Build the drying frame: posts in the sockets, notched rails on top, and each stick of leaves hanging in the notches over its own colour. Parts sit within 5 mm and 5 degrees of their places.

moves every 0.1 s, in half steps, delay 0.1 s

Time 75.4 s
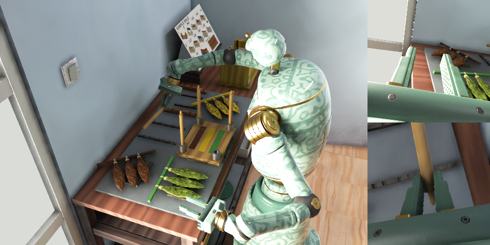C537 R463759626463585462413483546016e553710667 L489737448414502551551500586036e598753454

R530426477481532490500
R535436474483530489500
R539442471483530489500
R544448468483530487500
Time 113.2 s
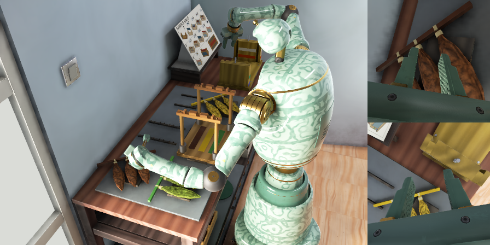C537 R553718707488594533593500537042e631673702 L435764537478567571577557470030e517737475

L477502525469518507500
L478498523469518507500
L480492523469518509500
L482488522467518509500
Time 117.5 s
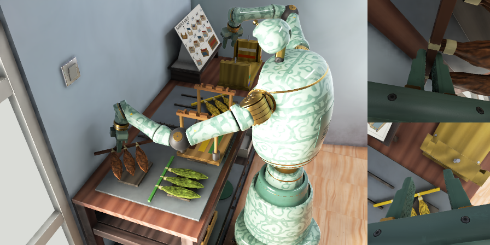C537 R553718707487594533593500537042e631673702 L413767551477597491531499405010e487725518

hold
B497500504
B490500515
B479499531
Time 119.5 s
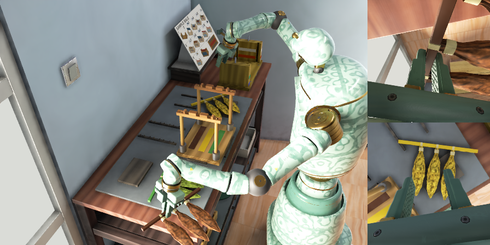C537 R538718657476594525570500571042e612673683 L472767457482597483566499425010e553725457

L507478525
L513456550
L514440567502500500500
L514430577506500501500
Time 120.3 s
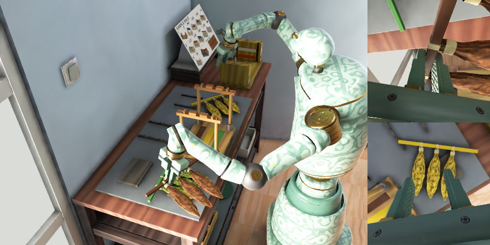C537 R538718657476594525571500571042e612673683 L476745483477597496568513428010e550721460

L508414584532496514500
L508414584532496514500
L510414584532496514500
L511416581530496514500
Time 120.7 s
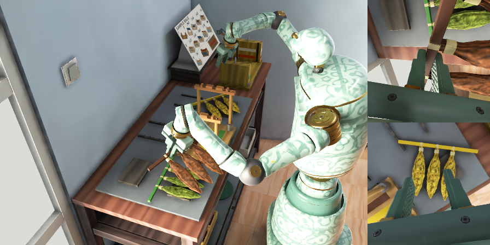C537 R538718657476594525571500571042e612673683 L477727501466592518568537436010e548716461

L511416579528494517500
L510416578526494517500
L513416579524492517500e486490532
L515414579522492518500
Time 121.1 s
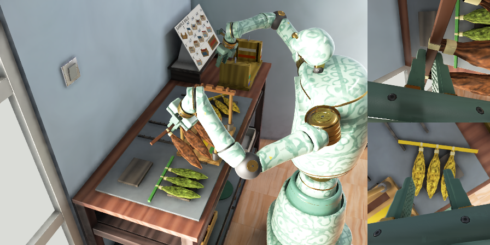C537 R538718657476594525571500571042e612673683 L479709519454582534564558450010e545712465

L516416576523492520500
L518418576521492520500
L518420576519490521500
L521420577517490521500e484480550
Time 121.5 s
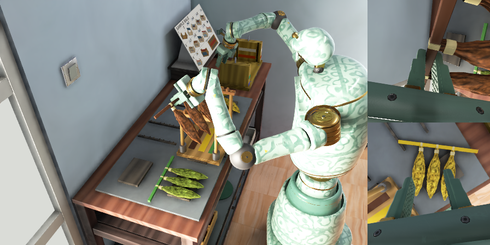C537 R538718657476594525571499571042e612673683 L482690536439567543557574465010e542709473

L523424581517488523500e485482556
L528434584515486523500e488482560
L535450589513486524500
L540468592513486522500
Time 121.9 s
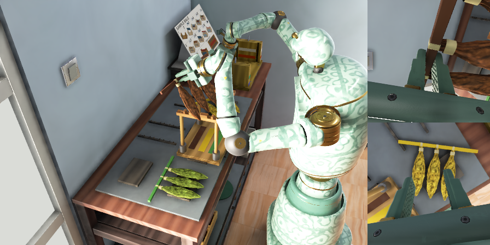C537 R538718657476594525571500571042e612673683 L487675555425550543546587480010e539704485

L542486589511486522500
L538504580509486523500
L530534563507484523500
L523564548505482523500
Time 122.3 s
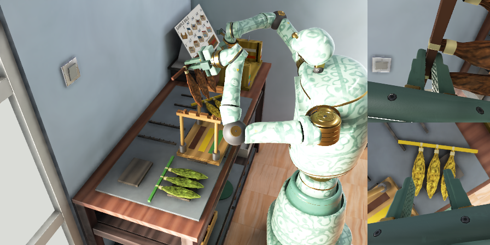C537 R538718657476594525571500571042e612673683 L495674574413531537531595492010e538704499

L515584532505480523500
L510594518503480524500
L506600509501478524500
L505600503501478524500
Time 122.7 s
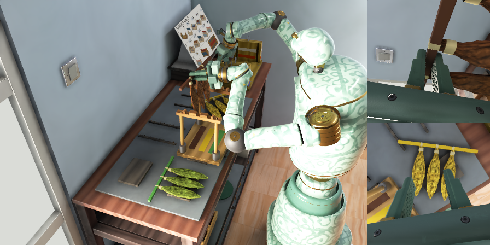C537 R538718657476594525570500571042e612673683 L499693580404513524513599498010e541717504

L504594501502484518500
L502588502501488512500e516542497
L502568500
L502546498
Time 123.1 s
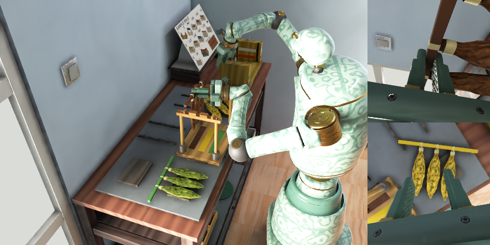C537 R538718657476594525570500571042e612673683 L500714581401500513500600500010e545730505

L502524498
hold
hold
L500498500500500502500
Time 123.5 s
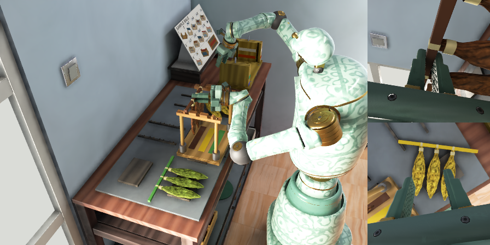C537 R538718657476594525570500571042e612673683 L500718581401500513500600499010e546733504

hold
hold
hold
L502502498
L502506498
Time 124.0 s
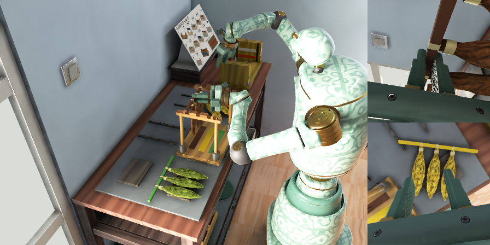C537 R538718657476594525570500571042e612673683 L500718581401499513499600499010e546733504

L500508498
L500508500
L502508500
L502506500
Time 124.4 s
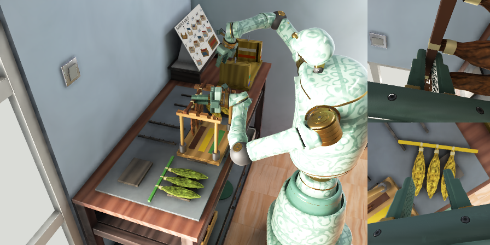C537 R538718657476594525570500571042e612673683 L499721581401499513499600499010e546734503

L502506498
L502506498
L500506500
L500506500
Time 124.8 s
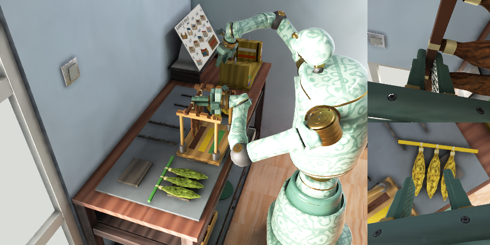C537 R538718657476594525570500571042e612673683 L499722581401499513499600499010e547734503

L502504500
hold
hold
L502500502498500500519
hold
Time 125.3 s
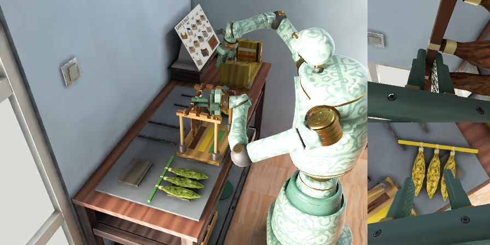C537 R538718657476594525570500571042e612673683 L499723581401499513499600500010e547735503

hold
L500498498500500500500
hold
hold
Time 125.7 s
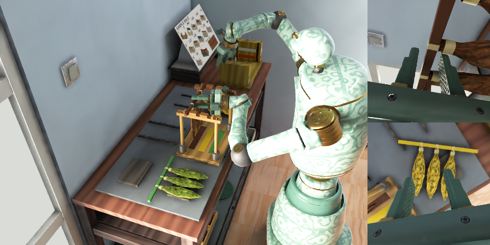C537 R538718657476594525570500571042e612673683 L499723581401499513499600500029e547735503

hold
R490520508500492498488 L526500497
R479540517499482494500 L549496492e511520502
R477548519498474490500 L547476482
R477544515496468489500 L535450470
